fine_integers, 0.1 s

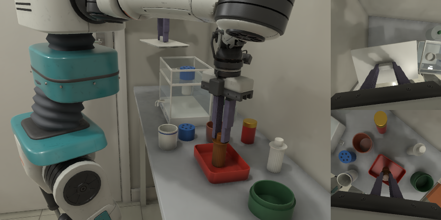R 297 -344 96, 0 0 -100, -1 -100 0, 20. L 555 264 271, 0 0 -100, -23 -97 0, 49. Base. Camera -216 -767 420, 57 74 -37, 80 -60 2
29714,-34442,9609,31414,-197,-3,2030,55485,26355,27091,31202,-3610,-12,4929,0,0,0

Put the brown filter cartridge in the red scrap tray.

29716,-34441,10209,31421,-195,-22,16,55488,26335,27142,31205,-3610,-17,3930,1,0,0
